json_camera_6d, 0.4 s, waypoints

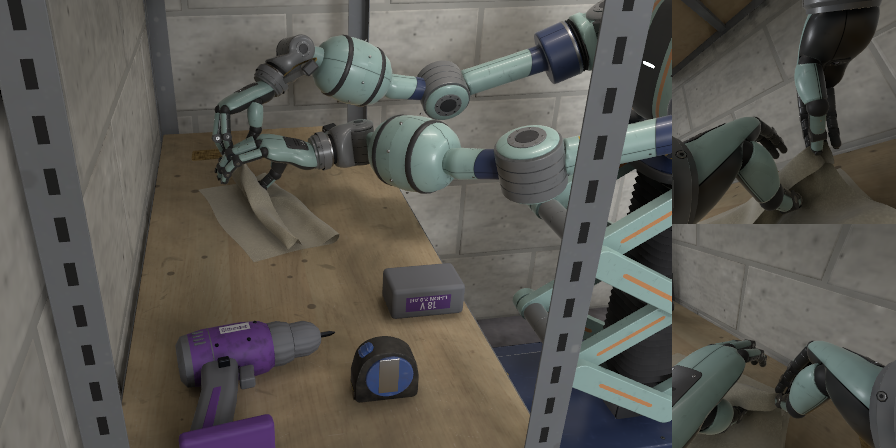R -175 -122 1219, -6 99 12, -90 -1 -43, 0, tips 15 39 123, 20 53 125, 4 51 124, -13 49 122. L -168 -74 1181, -74 63 24, 60 44 67, 59, tips 15 -10 124, 21 -84 125, 4 -84 125, -12 -85 121. Camera 534, 0 -88 -47
{"right": {"position": [-0.175, -0.122, 1.219], "rotation": [0.422, 0.136, -0.896, -0.905, -0.007, -0.426], "gripper": 0.000, "thumb": [0.015, 0.039, 0.123], "index": [0.020, 0.053, 0.125], "middle": [0.004, 0.051, 0.124], "ring": [-0.013, 0.049, 0.122]}, "left": {"position": [-0.168, -0.074, 1.181], "rotation": [-0.316, -0.639, 0.701, 0.596, 0.441, 0.671], "gripper": 0.059, "thumb": [0.015, -0.010, 0.124], "index": [0.021, -0.084, 0.125], "middle": [0.004, -0.084, 0.125], "ring": [-0.012, -0.085, 0.121]}}

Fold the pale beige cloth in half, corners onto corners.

{"right": {"position": [-0.179, -0.114, 1.221], "rotation": [0.405, 0.186, -0.895, -0.909, -0.023, -0.416], "gripper": 0.000, "thumb": [0.016, 0.045, 0.121], "index": [0.020, 0.049, 0.123], "middle": [0.004, 0.051, 0.124], "ring": [-0.013, 0.049, 0.122]}, "left": {"position": [-0.173, -0.067, 1.156], "rotation": [-0.356, -0.596, 0.720, 0.601, 0.444, 0.665], "gripper": 0.059, "thumb": [0.015, -0.010, 0.124], "index": [0.021, -0.084, 0.125], "middle": [0.004, -0.083, 0.125], "ring": [-0.012, -0.084, 0.121]}}
